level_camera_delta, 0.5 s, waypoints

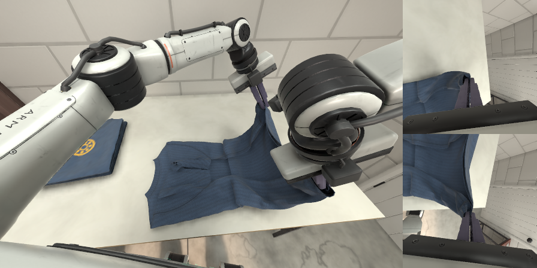R 264 279 130, 58 81 5, 81 -58 7, 4. L 233 281 428, 58 81 5, 81 -58 8, 4. Base. Head 8 46. Camera 502, 0 72 70, 100 0 0

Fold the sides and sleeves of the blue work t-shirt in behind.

R513508501500499499502 L514508502501500499502 B500500500 E500500
